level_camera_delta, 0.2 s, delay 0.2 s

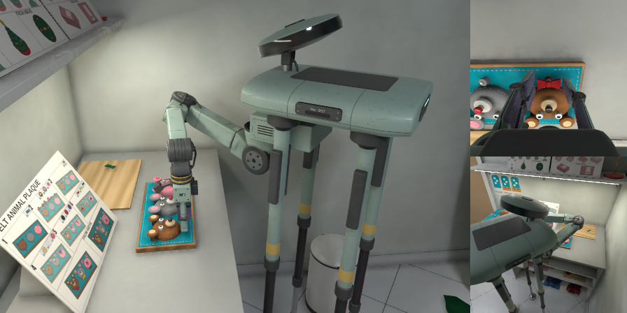R -155 697 1000, 0 100 1, 12 1 -99, 51. Base. Camera 752, 0 43 90, 100 -1 0

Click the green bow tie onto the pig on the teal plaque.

R500497500499500500499 B500500500
